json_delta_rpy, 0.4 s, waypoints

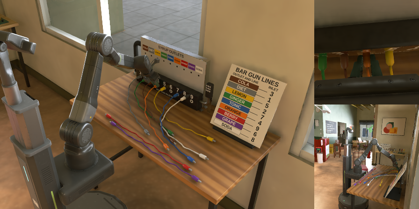R 710 105 62, 50 0 -86, 0 -100 0, 16. Base. Camera -513 -1095 1061, 59 58 -56, 70 -72 0

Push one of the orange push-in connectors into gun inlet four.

{"arm": {"position": {"x": -0.6, "y": -0.8, "z": 1.2}, "rotation": {"roll": 0.0, "pitch": 0.5, "yaw": 0.0}, "grip": 0.25}, "base": {"forward": 0.0, "left": 0.5, "turn_left": 0.0}}
